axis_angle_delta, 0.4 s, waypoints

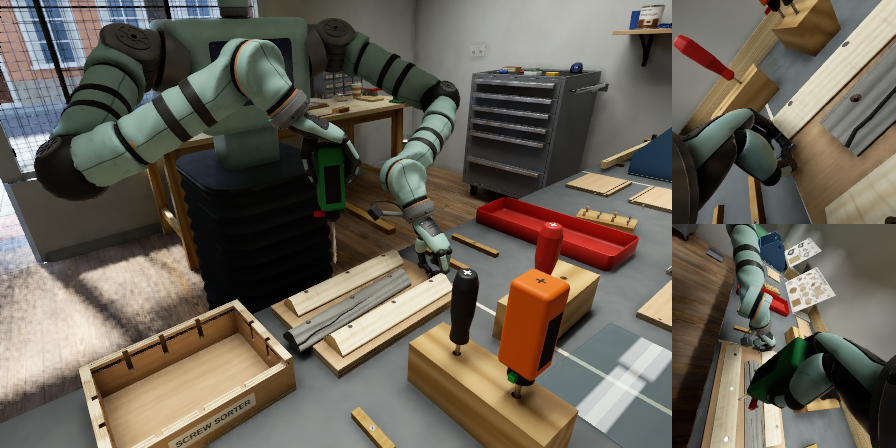R 417 -43 1045, -8 6 -100, 56 83 1, 37, tips 9 16 104, 17 64 105, 3 67 105. L 498 132 819, -1 0 -100, -100 -4 1, 0, tips 15 -33 90, 16 -45 92, 5 -38 54. Base. Camera 933 -387 1251, -75 51 -43, 58 81 -5

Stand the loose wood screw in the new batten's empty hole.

right position: 0.0 0.0 0.1; gripper: 2.2; thumb: 0.2 2.4 -0.7; index: 0.0 -1.7 -0.4; middle: 0.0 -0.9 -0.2
left position: -0.1 0.1 2.9; rotation: -0.99 -0.12 -0.05 0.8; thumb: 0.1 -0.3 -0.1; index: 0.1 0.4 -0.2; middle: 0.0 0.0 0.0
base: 0.0 0.0 0.0
